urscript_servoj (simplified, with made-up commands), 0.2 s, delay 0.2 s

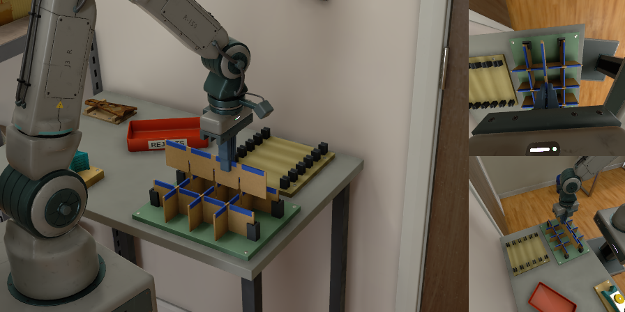R joints 2 13 -7 125 5 43 69, 439 -46 118, 0 3 -100, -99 -16 0, 2. Torso joints 474. Base. Camera -489 -968 869, 62 61 -49, 68 -73 -4
servoj([0.0290, 0.2217, -0.1203, 2.1831, 0.0821, 0.7488, 1.1998])
rq_move(251)
set_torso([0.474])
set_base([0.000, 0.000, 0.0000])

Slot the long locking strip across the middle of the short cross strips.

servoj([0.0316, 0.2301, -0.1186, 2.1874, 0.0863, 0.7354, 1.1938])
rq_move(255)
